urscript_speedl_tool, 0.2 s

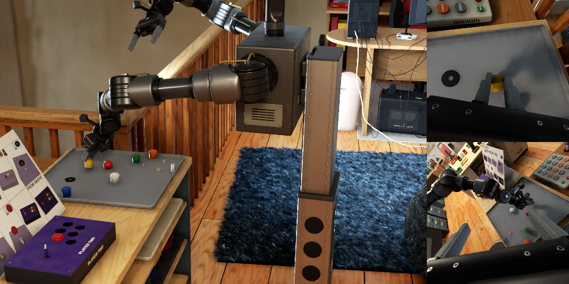R -262 486 2285, -30 57 -77, -75 36 55, 110. L -456 865 2128, -48 81 34, 58 0 81, 23. Camera 1784, 0 36 93, 100 0 0

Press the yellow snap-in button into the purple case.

speedl(in_tool([0.000, 0.000, 0.000, 0.00, 0.00, 0.00]), a=5) # right
rq_move(0) # right
speedl(in_tool([0.061, -0.061, -0.160, 0.01, 0.00, -0.02]), a=5) # left
rq_move(254) # left
